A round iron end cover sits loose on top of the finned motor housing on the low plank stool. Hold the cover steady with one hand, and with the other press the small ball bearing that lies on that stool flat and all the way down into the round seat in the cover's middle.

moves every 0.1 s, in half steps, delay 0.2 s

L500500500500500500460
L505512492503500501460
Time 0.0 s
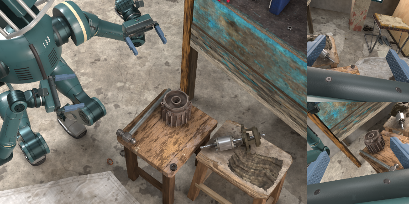C553 R423801497590522538531528409110e340855463 L488785531545524414411498454110e469842606

L515528479506498504460
L523548465511496506460
L527566453514496509464
L525576447515494511500
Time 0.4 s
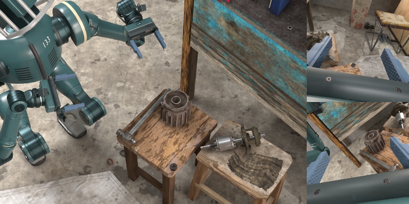C553 R423801497590522538531528409110e340855463 L491791527545529416412498452082e468842606

L520582447515494511500
L513584450517496511500
L509586451517496511500
L507586452517494511500e496516474
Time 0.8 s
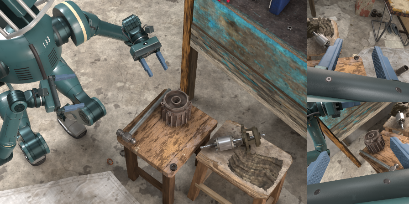C553 R423801497590523538531528409110e340855463 L495811514545545423414497448055e468843606

L507586452517494511500
L507586452517494511500
L512586453516494513500
L515584451516494513500
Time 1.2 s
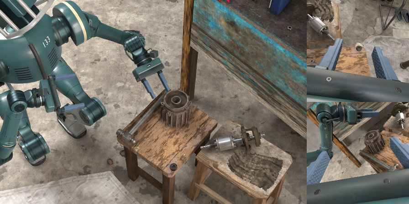C553 R423801497590522538531528409110e339855463 L497828504544557431417498445055e467846599

L515582451517496511500
L515582451517496511500
L515582451517494511500
L517580450517494511500
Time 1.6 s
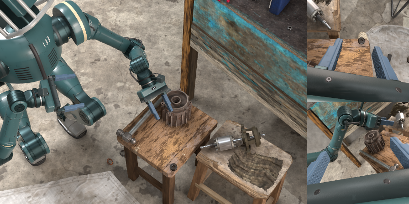C553 R423801497590523538531528409110e339855463 L500849491541570442419498441055e467849589

L517580450515494511500
L516580449515494511500
L516578447515496511500e508486443
L515570451515496511500e520472452
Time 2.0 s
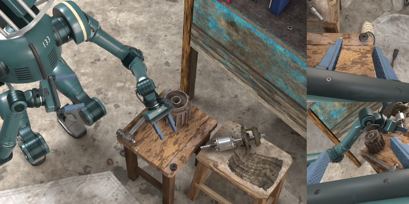C553 R423801497590523538531528409110e339855463 L503865481537579452422499438055e466850575

L515560456512496508500e515472451
L513548463507496506500e511478461
L510536470e504486473
L508520482
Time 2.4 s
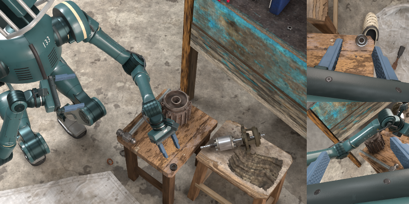C553 R423801497590523538531528409110e340855463 L506880470533586461424500435055e469845565

L503506490
hold
hold
L500502500500500500490
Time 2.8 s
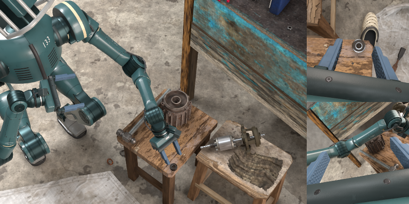C553 R423801497590522538532528409110e340855463 L507882468533586461424500435055e469844562

L502518493
L504536483
L504546483e495500487
L502546489e501496491
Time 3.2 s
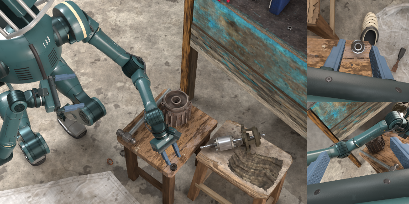C553 R423801497590522538531528409110e340855463 L507887466533586461424500435045e468845560

L502536495e499498496
L501522497
hold
hold
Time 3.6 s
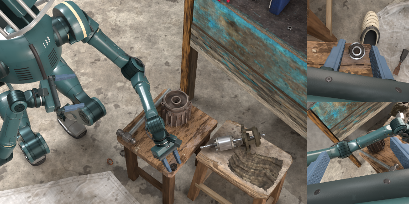C553 R423801497590522538532528409110e340855463 L508894465533586461424500435045e467844559

L500500500499500498476
hold
hold
hold
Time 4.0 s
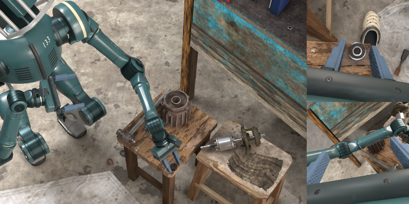C553 R423801497590522538532528409110e340855463 L508894465534585461424500435034e467845559

hold
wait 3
R516514507497500499460 L501478502
R536532516496498500460 L500456506
R552548523494498500460 L501436519501498502500
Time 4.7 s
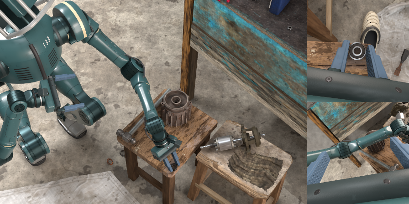C553 R423801497590522538532528409110e340856464 L508894465534586461424500435031e468844559

R561558525491498499460 L501426530501496504500
R565562528491498499460 L502426544504492505500
R567566530491498499460e506504510 L500432556504492505500
R567566530491498499460e506498500 L502440566504492505500
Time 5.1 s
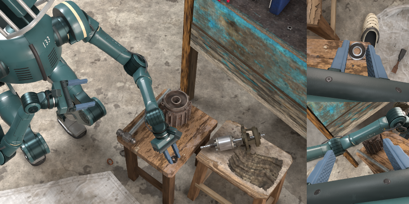C553 R435813502589524538533522408078e342859470 L508879470534586462425500434031e472841565

R566566526491498499466e512492493 L502448572504490505500
R567566528490498497500e520488490 L502456577504490505500
R567566528490498497500e525482488 L501462581504492505500
R567564528491496499500e533476485 L501468585504492505500
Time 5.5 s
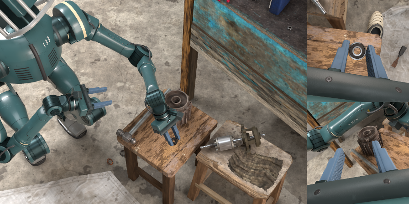C553 R453829510589527538535515408037e345858469 L509865487533588467430499428031e477838577

R569562529491496499500e541474490 L501472585504492505500
R569562529491498499500e547480505 L502480587504492505500
R569560529491498499500e550484517 L503486589504490505500
R572558530491498499500e554484524 L503494589504490505500
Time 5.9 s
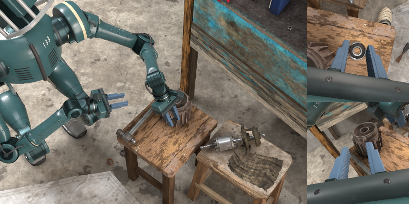C553 R466842515588528538537509408030e354853468 L509859503532590471434499425031e478833593

R572556530491498499500e559478524 L502500587504492505500
R568548527493498498500e556476528 L501504579503494503500
R561536524493500498500e551478532 L502506566503494503500
R548526520e541482529 L501510547
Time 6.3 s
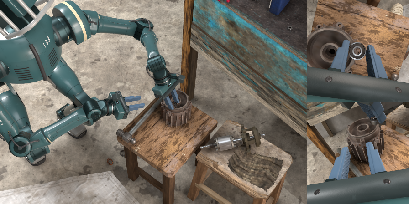C553 R484856522587530538539502408030e366848473 L510859525531592475440499420031e477826610

R536518514e530486523 L502510532502500499500
R520508507e516492513 L500504517
Re504498505
L500500500
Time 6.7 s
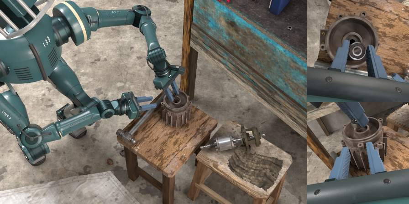C553 R491860526588531537539500408030e373845478 L510861533531592477441500419031e475821618

hold
R502502499
R512512504
R525522510501498502500
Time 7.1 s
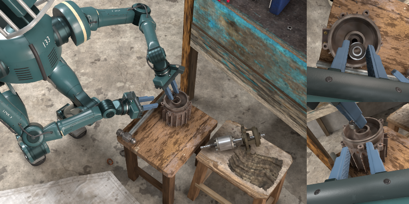C553 R492861526588531537539500408030e373845479 L510860533531592477441500419031e475821618

R532526511
R532524511
R523518510
R515510505
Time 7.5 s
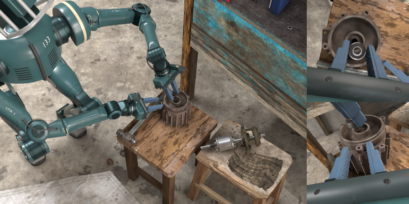C553 R498865528587531538540500408030e380840482 L510860533531592477441500419031e475821618

hold
hold
R500500500
R500500500500500500476
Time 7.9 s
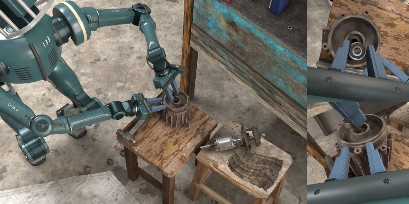C553 R500867529587531538539500408030e382838484 L510860533531592477441500419031e475821618

hold
hold
hold
hold
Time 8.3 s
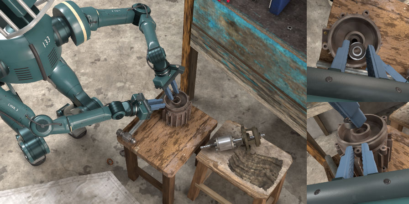C553 R500867528587531537539500408014e382838484 L510860533531592477441500419031e475821618

hold
L511514502
L520526503
L516524502
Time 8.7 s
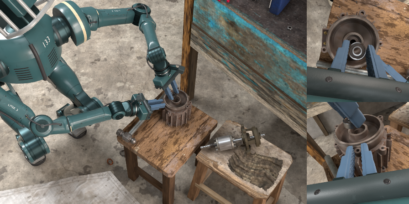C553 R500867528587531537539500408013e382838484 L511862533531592477441500419031e475821618

L508514499
L503510497
L503506497
L502502499497500499500
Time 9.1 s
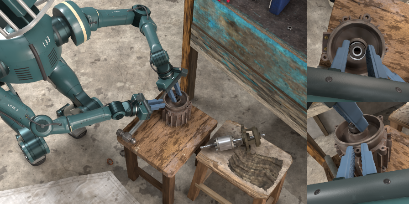C553 R500867528587531537539500408013e382838484 L513866533531592477441500419031e475823618

L502502499497500497500
L502502499495500491500
L500500500490500487500
L500500500490500487500
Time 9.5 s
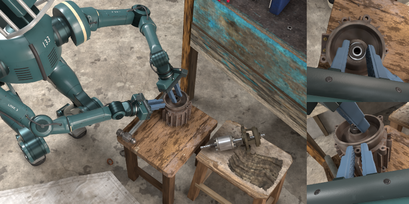C553 R500867528587531537539500408013e382838484 L514866533534591475441500419031e474822619

L499502498494500490500
L499502498496500495500
hold
hold
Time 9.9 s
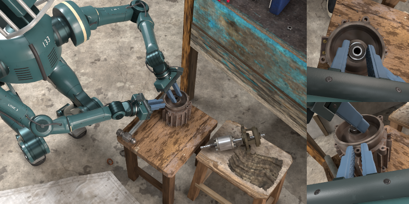C553 R500867528587531537539500408013e382838484 L514866533541586470442500419031e473819623

L500500500
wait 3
L500500500500500500510
L500500500500500500506
hold
hold
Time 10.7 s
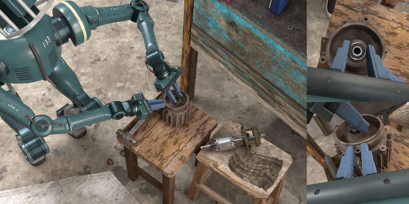C553 R500867528587531537539500408013e382838484 L514866533541586470441499419037e473819623

hold
hold
L500500500500500500471
L502498499
L504496499
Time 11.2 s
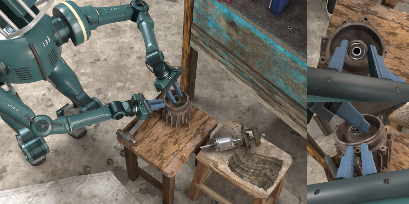C553 R500867528587531537539500408013e382838484 L514866533541586470441499419028e473819623

hold
hold
L500504500
L500510500
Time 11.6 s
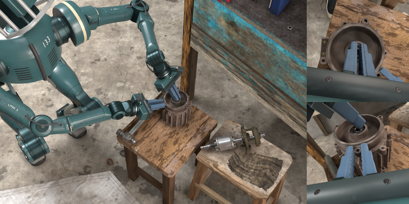C553 R500867528587531537539500408013e382838484 L514866533541586470441499419005e473819623

L500514500
L500514500
L500518500
L500520500
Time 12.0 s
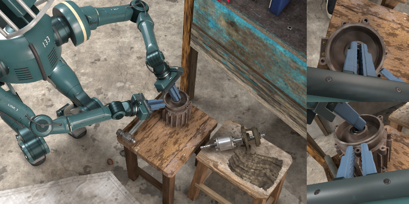C553 R500867528587531537539500408013e382838484 L514866533542586469441500419005e473820623

L500522500
L500524500
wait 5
R499500503500498500527 L498504501
L494480502
L484446508
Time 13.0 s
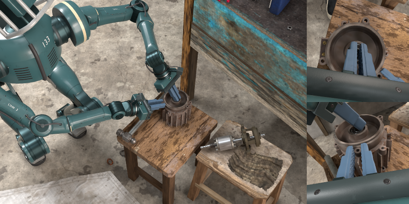C553 R500867529587531538540500408019e382838484 L514866533541586470441500419005e473820623

R499498498 L475422518500500500540
R492496495 L471436520500502500540e501414525
R484494491 L469458514500502500540e493456522
R482494492 L469466514500502500540e486512514
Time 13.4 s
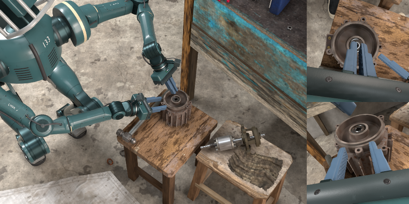C553 R499866528587531538540500408040e381838483 L509852537541586469441500419019e474806627

R469486486 L471470520500500500536
R451472478 L474474521
R442464473 L482484515
R442456473 L492494507
